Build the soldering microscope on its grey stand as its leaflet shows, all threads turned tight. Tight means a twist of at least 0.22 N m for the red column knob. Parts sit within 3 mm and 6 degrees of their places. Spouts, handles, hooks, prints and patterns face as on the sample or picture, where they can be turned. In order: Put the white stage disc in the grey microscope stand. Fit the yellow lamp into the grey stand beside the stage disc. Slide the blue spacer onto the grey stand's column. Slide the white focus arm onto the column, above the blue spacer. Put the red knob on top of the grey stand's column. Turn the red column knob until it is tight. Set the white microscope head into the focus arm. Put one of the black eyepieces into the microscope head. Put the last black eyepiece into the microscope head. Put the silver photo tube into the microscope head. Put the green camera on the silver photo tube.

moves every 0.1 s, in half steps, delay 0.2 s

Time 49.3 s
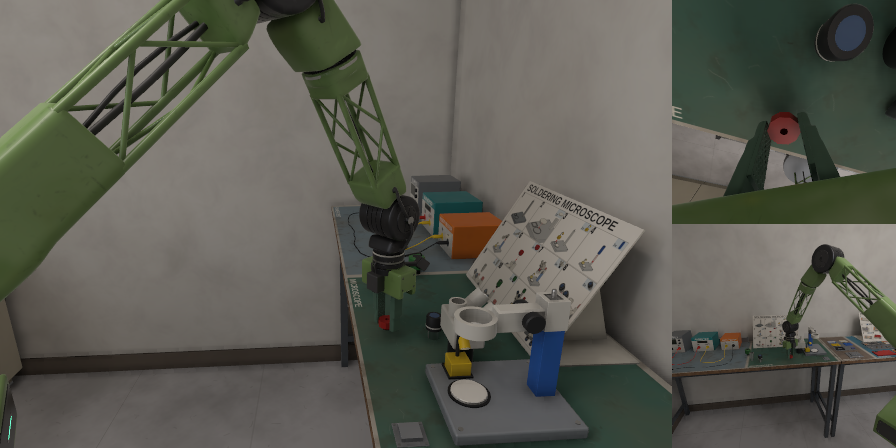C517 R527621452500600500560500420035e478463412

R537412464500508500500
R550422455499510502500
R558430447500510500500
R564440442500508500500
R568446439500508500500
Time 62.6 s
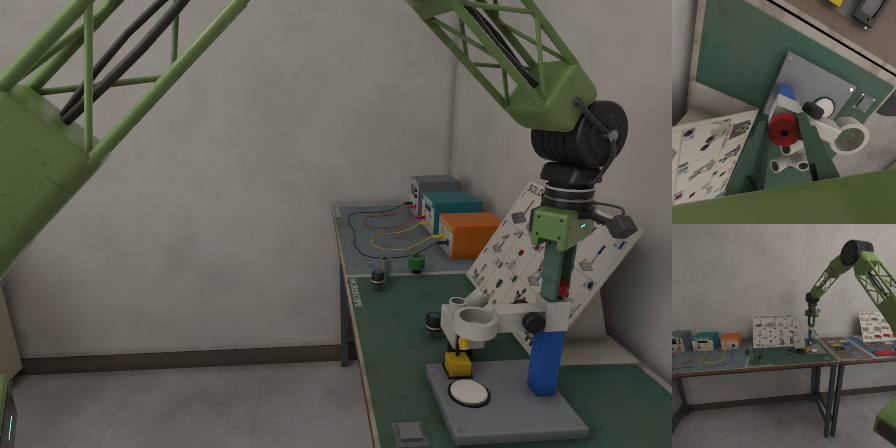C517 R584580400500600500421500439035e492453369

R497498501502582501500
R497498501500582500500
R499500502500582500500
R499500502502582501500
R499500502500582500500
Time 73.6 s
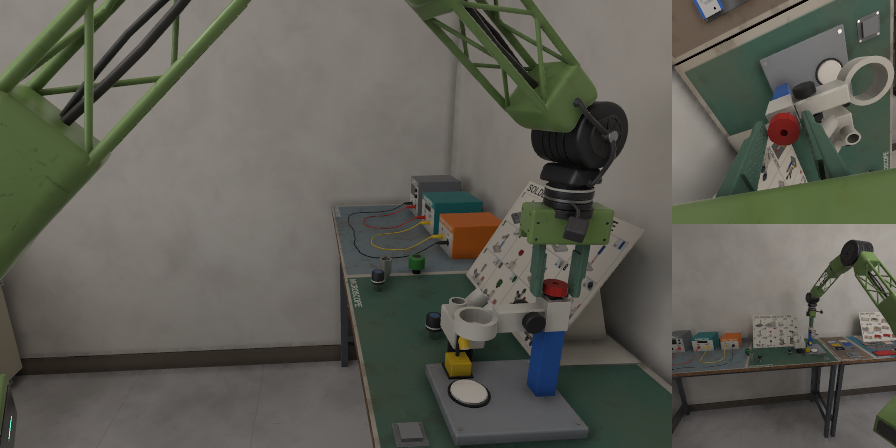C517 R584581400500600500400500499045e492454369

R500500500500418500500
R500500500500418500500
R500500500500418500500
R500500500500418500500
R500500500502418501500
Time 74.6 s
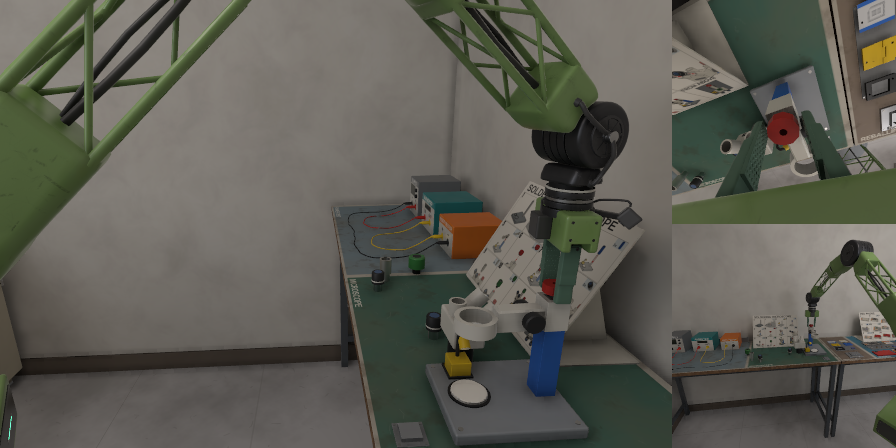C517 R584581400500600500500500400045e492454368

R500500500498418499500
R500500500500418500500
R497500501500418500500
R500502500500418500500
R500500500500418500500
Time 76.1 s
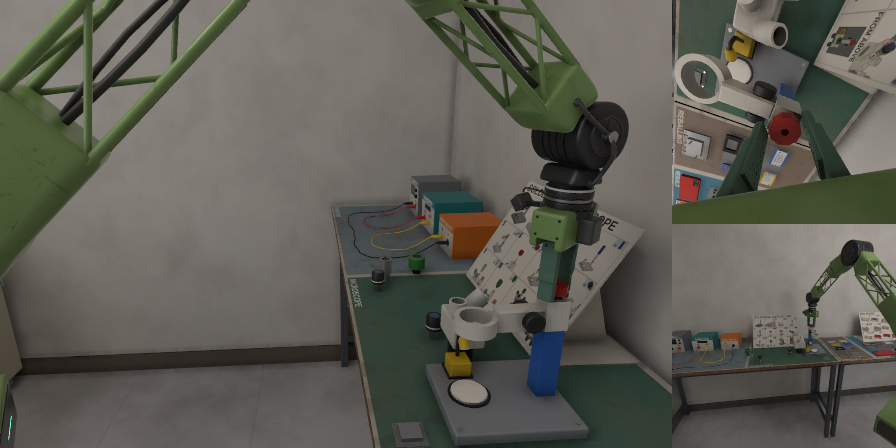C517 R584581400500600500571500570045e492454368

R500500500502418501500
R500500500500422500500
R500500500501436498500
R500500500501454498500
R500500500500476500500
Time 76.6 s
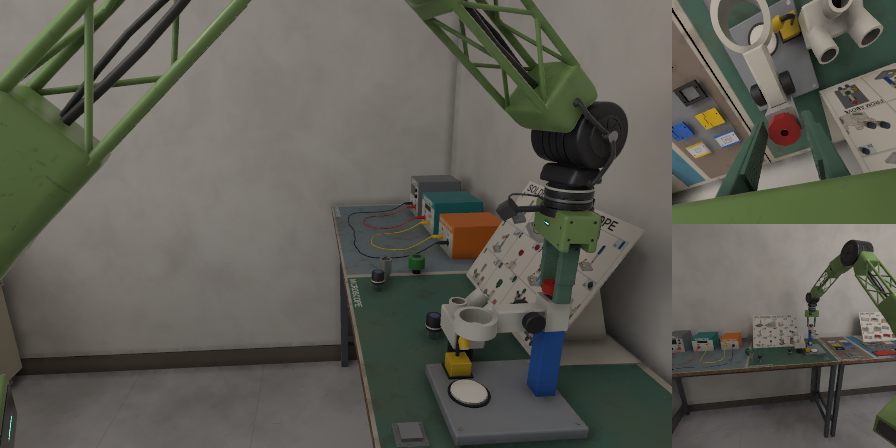C517 R583581400500600500504500600045e492454369

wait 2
R500500500500500500500
hold
R500500500500502500477
R500500500500510500500
R500500500500522500500
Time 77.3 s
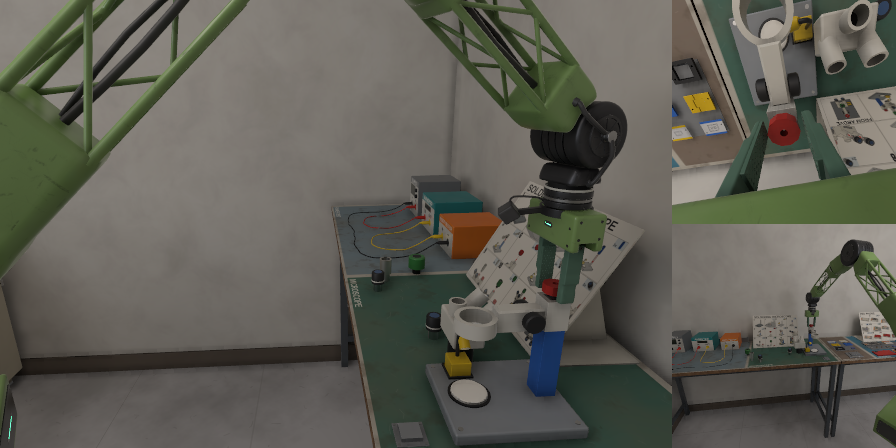C517 R583581400500600500488500599045e492453369

R500500500500548500500
R500500500500570500500
R500500500500580500500
R500500500500582500500
R500500500500582500500
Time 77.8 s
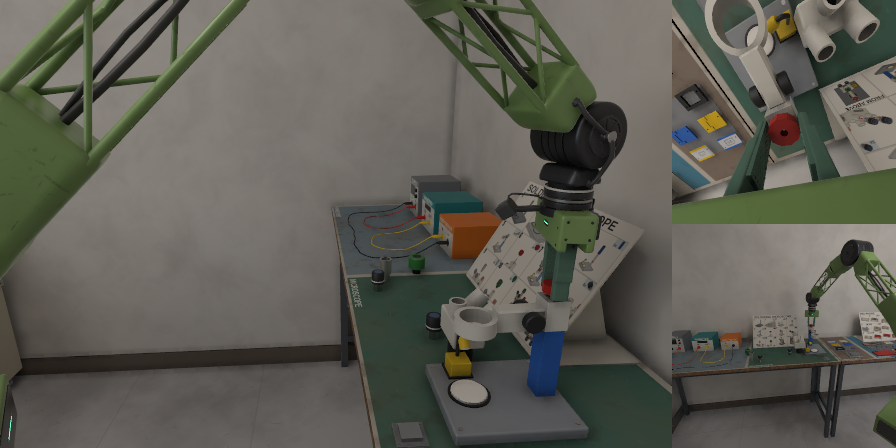C517 R584581400500600500522500597035e492453369

R501500498500582500500
R501500498500582500500
R501500498500582500500
R498500499502582501500
R498500499502582501500
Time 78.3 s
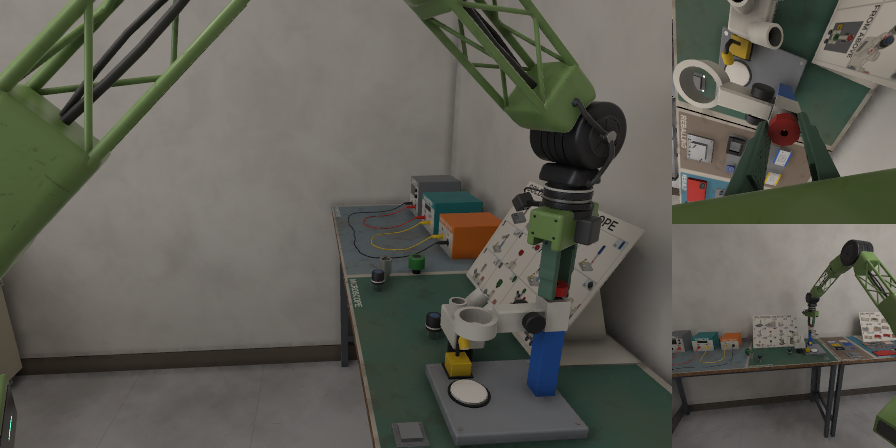C517 R584581400500600500584500554035e492453369

R499500497499582502500
R499500497499582502500
R499500497500582500500
R498500499500582500500
R498500499501582503500
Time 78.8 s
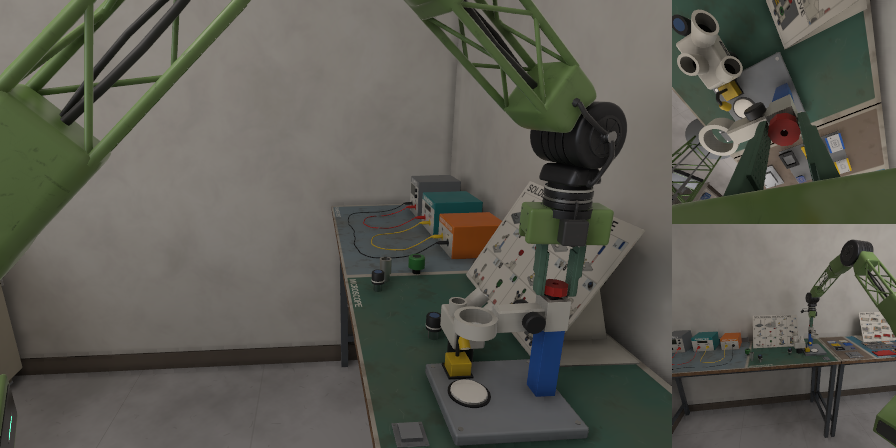C517 R584581400500600500598500479035e492453369

R498500499502582501500
R496500498502582501500
R496500498501582503500
R496500498501582503500
R496500498501582503500
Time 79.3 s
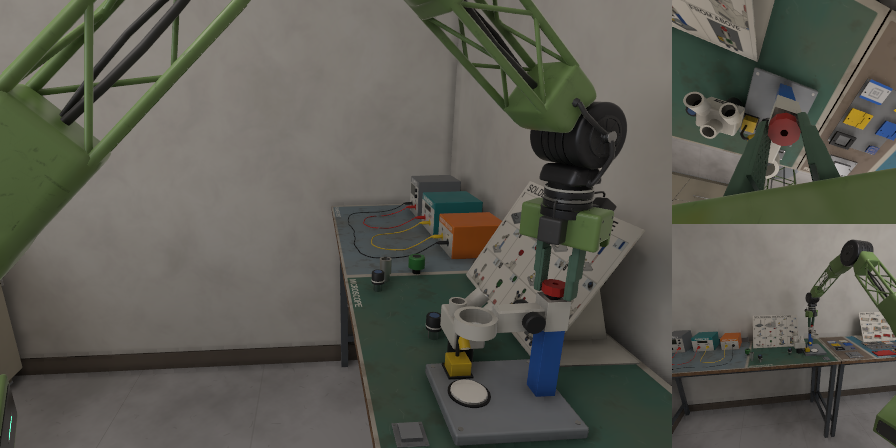C517 R584581400501600500554500416035e492453369

R496500498502582501500
R496500498502582501500
R496500500501582503500
R497500501502582501500
R497500501502582501500
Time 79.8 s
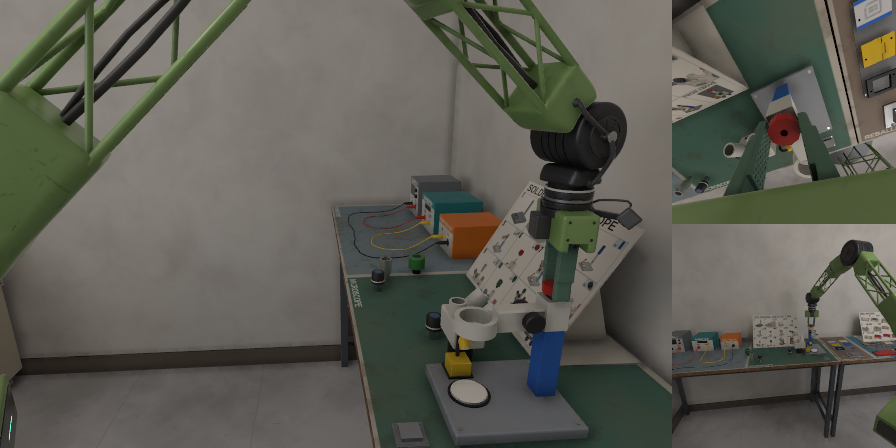C517 R584581400501600500480500402035e492454369

R497500501502582501500
R497500501502582501500
R497500501502582501500
R497500501502582501500
R497500501502582501500
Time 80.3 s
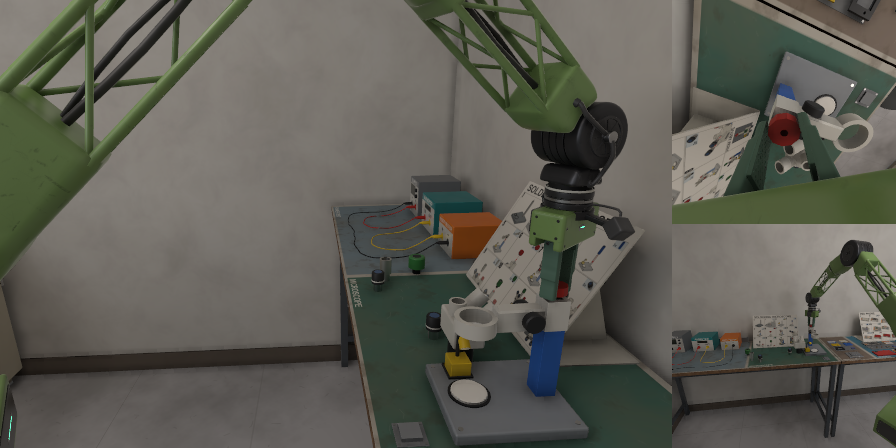C517 R584581400500600500417500445035e492454369

R499500502502582501500
R499500502502582501500
R499500502500582500500
R499500502500582500500
R499500502500582500500
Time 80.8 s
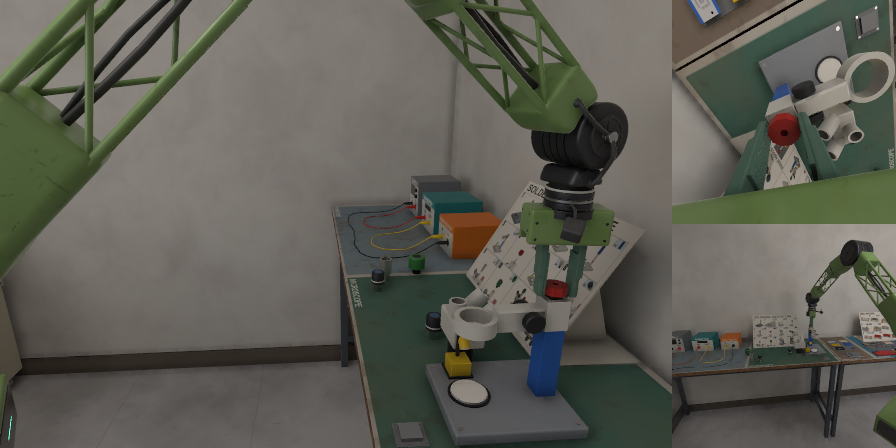C517 R584581400500600500402500519035e493454369

R499500502500578500500
R500500500500564500500
R500500500500548500500
R500500500500526500500
hold
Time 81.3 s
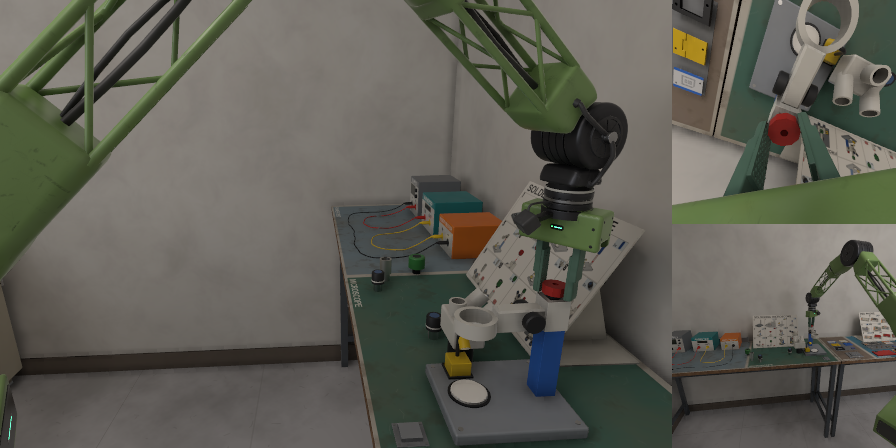C517 R584581400500600500439500579035e492454369

hold
R500500500500490500510
R500500500500476500509
R500500500500454500500
R500500500500432500500
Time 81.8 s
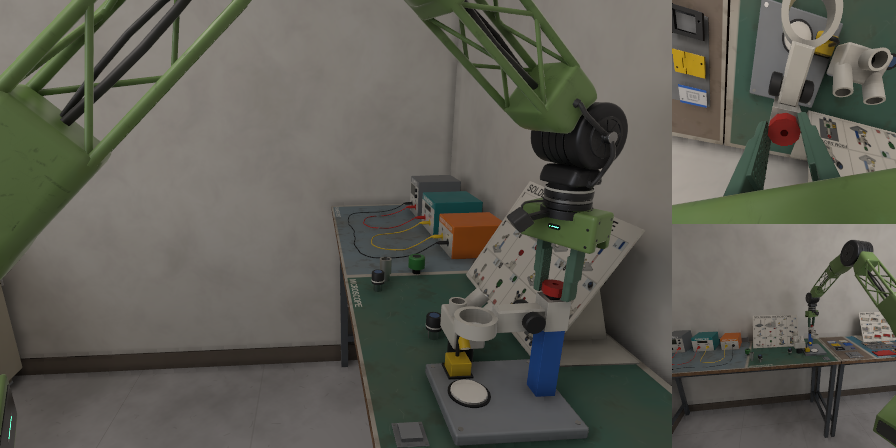C517 R584581400500600500446500584035e492454369

R500500500500422500500
R500500500501420498500
R500500500501420498500
R500500500500420500500
R500502500499422502500
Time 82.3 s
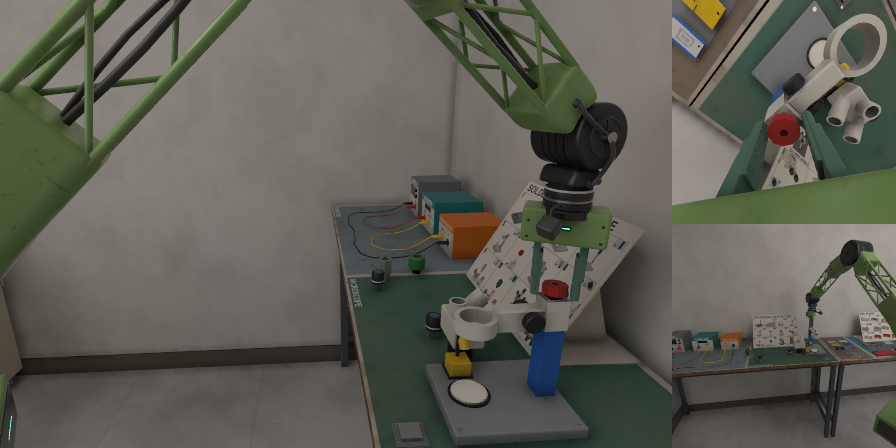C517 R584581400500600500408500538044e492453369

R500500500500422500500
R500498500500420500500
R500500500500420500500
R500502500500420500500
R500500500500422500500
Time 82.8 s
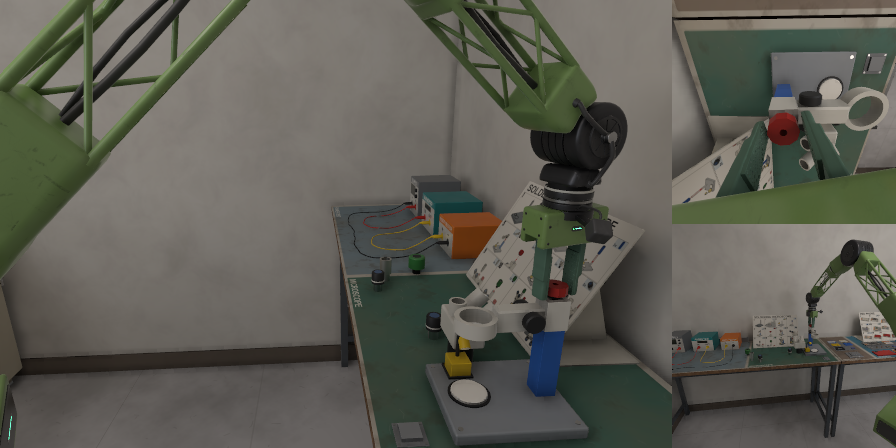C517 R584581400500600500407500464044e492453369

R500498500500422500500
R500500500500420500500
R500500500500420500500
R500500500500422500500
R500502500500422500500
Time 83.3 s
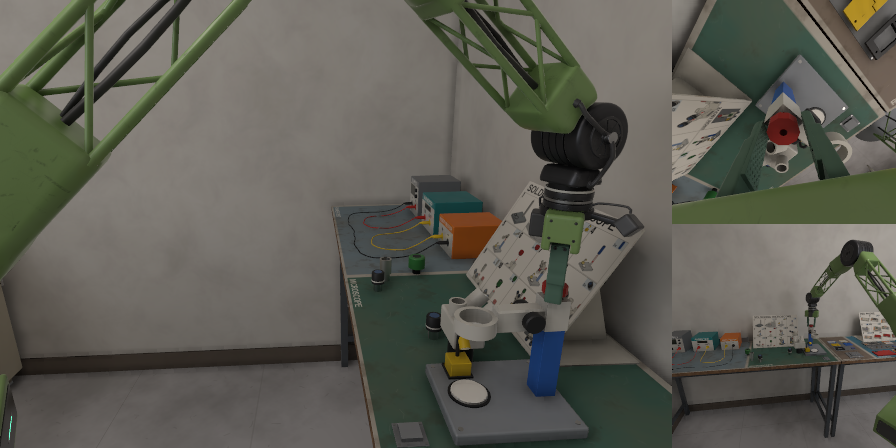C517 R584581400500600500457500410044e492454369

R500500500500420500500
R500500500500420500500
R500500500500420500500
R500500500500420500500
R500500500500422500500
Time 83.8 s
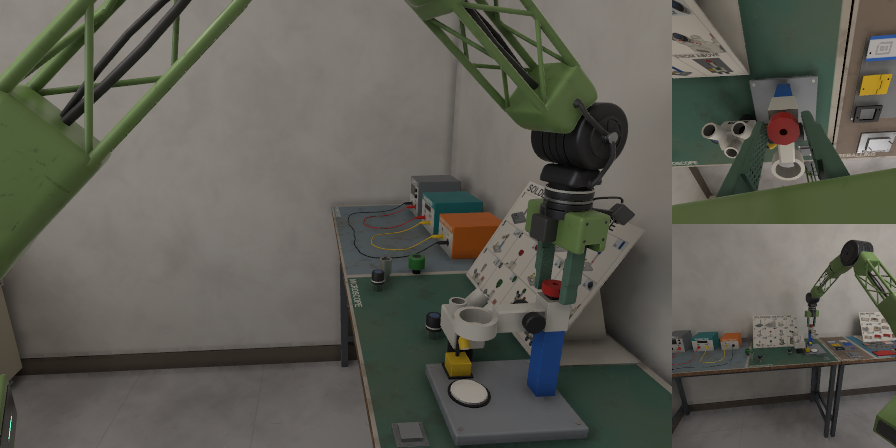C517 R584581400500600500530500405044e492454369

R500500500500422500500
R500500500500424500500
R500500500501436498500
R500500500501454498500
R500498500500476500500
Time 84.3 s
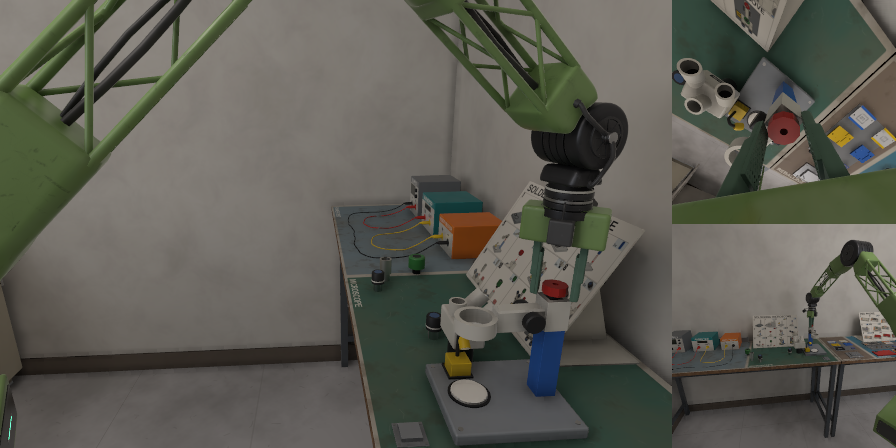C517 R584581400500600500587500450044e493454369

hold
hold
R500500500500500500500
hold
R500500500500502500478
R500500500500510500500
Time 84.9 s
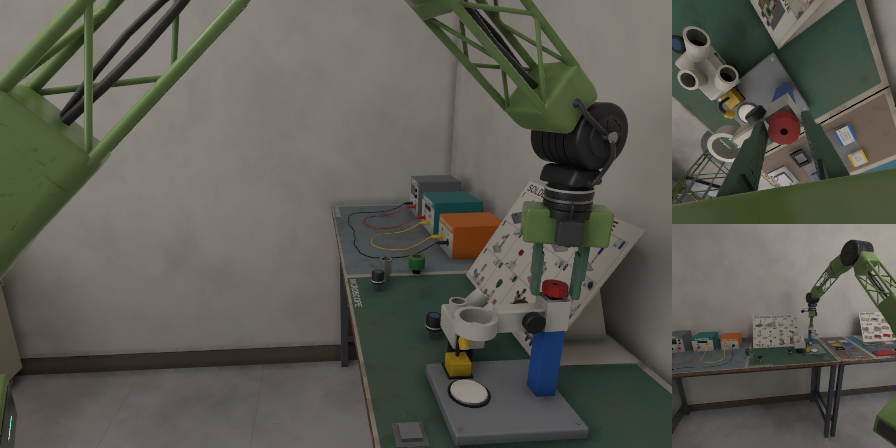C517 R584581400500600500596500471044e492454369

R500500500500522500500
R500500500500546500500
R500500500500568500500
R500500500500578500500
R500500500500580500500
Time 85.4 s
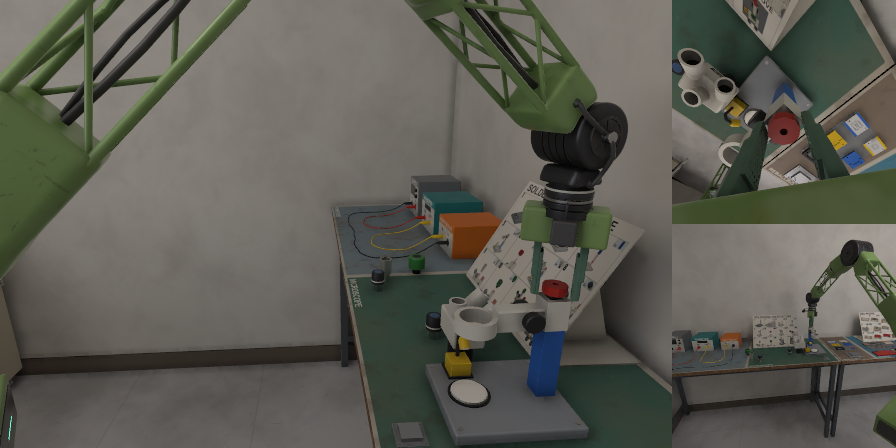C517 R584581400500600500585500447044e492454369

R500500500500578500500
R500500500500578500500
R500500500502580501500
R500500500502580501500
R500500500502580501500
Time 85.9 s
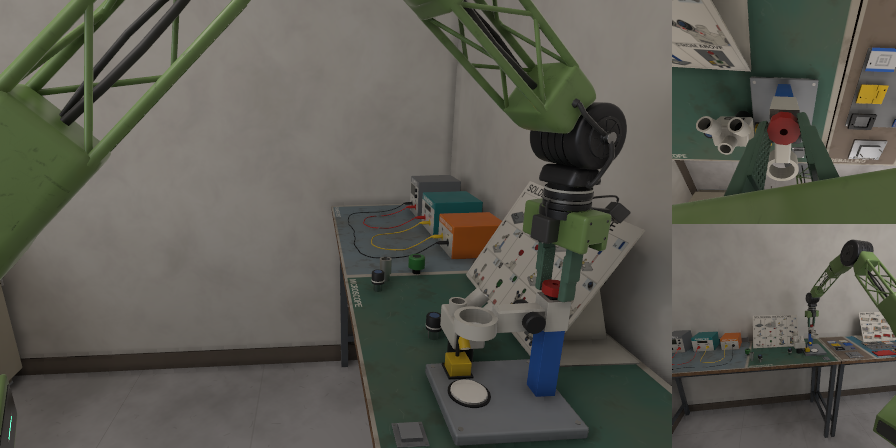C517 R584581400500600500525500403034e492454369

R500500500502580501500
R500500500502580501500
R500500500502578501500
R500500500502578501500
R500500500502580501500
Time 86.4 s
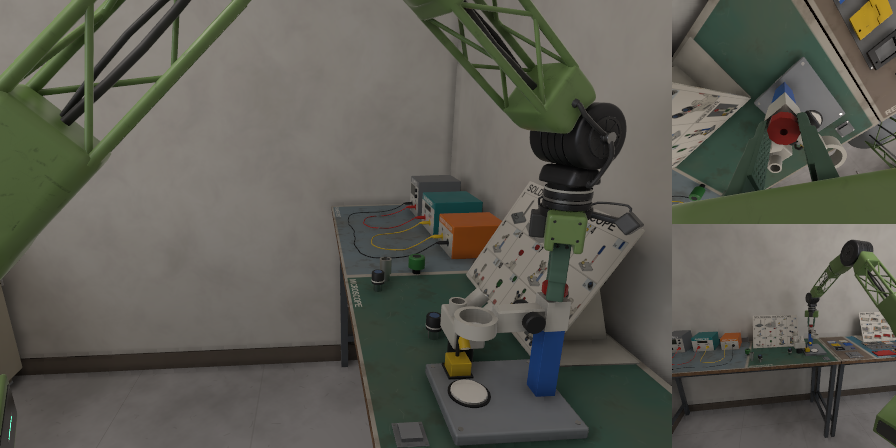C517 R584581400500600500452500412034e492454369

R500500500502580501500
R498500499502580501500
R498500499502580501500
R498500499502580501500
R498500499502578501500
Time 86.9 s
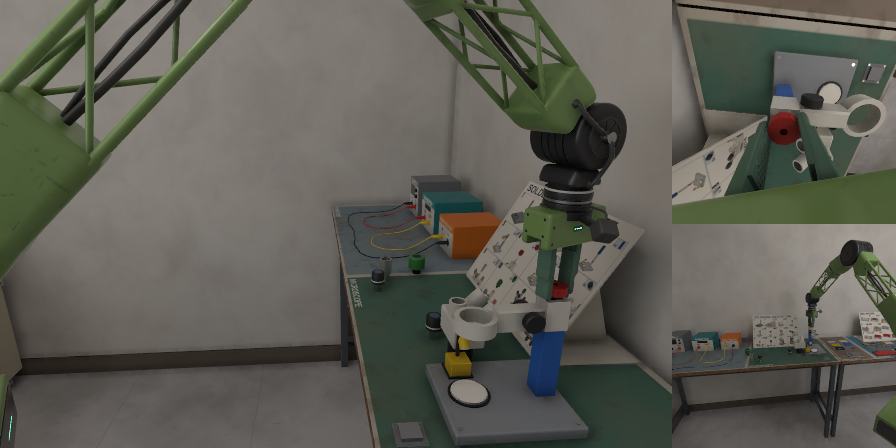C517 R584581400500600500405500469034e492454369

R498500499500578500500
R498500499500580500500
R498500499500580500500
R498500499500580500500
R498500499500576500500
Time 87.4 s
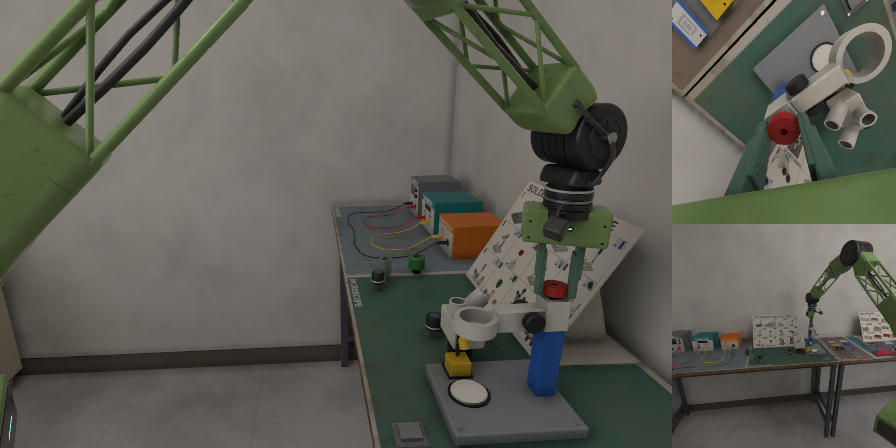C517 R584581400500600500410500543034e493454369

R498500499500564500500
R498500499500546500500
R498500499500524500500
hold
hold
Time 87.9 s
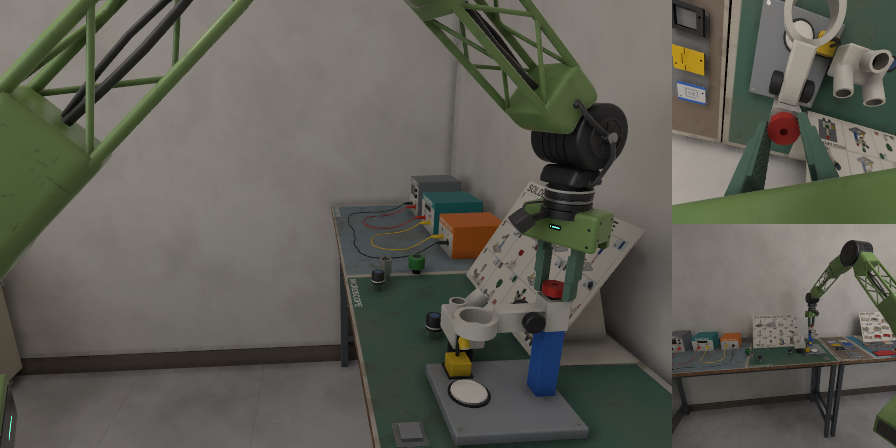C517 R584581400500600500447500585034e493454369

R500500500500500500500
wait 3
R498500499500490500510
R498500499500476500500
R498500499500452500500
R500500500500432500500
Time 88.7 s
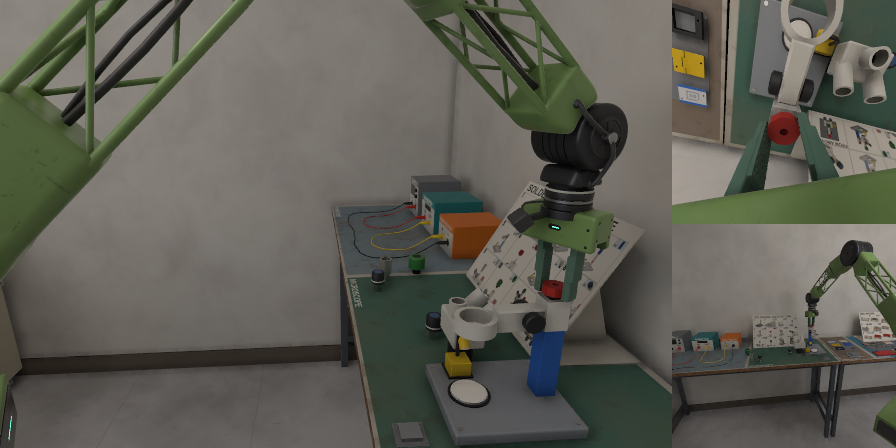C517 R584581400500600500447500585034e493454369

R500500500500424500500
R500500500500422500500
R500500500500422500500
R500500500500422500500
R500500500502422501500
